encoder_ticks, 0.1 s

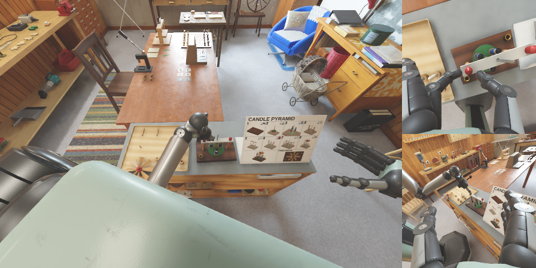R joints -29 68 32 116 -55 45 144, 427 -283 445, 25 93 -27, 94 -30 -14, 126, tips 0 -75 145, 23 74 147, 0 74 147, -23 74 147. L joints 2 0 -5 110 -25 -94 123, 520 170 165, 31 0 -95, 5 -100 1, 26, tips 0 23 145, 23 -100 132, 0 -21 147, -23 -97 134. Torso joints 870. Base. Head 22 56. Camera 120 24 835, 52 21 -83, 38 -93 0
1723,2823,2415,3369,1427,2565,3686,126,0,-75,145,23,74,147,0,74,147,-23,74,147,2066,2050,1990,3297,1767,984,3442,26,0,23,145,23,-100,132,0,-21,147,-23,-97,134,870,0,0,2048,2299,2683

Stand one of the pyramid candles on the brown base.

1723,2823,2416,3369,1427,2564,3686,126,0,-75,145,23,74,147,0,74,147,-23,74,147,2061,2050,1984,3321,1832,967,3382,28,0,25,145,23,-102,129,0,-23,147,-23,-101,130,870,0,0,2048,2298,2682
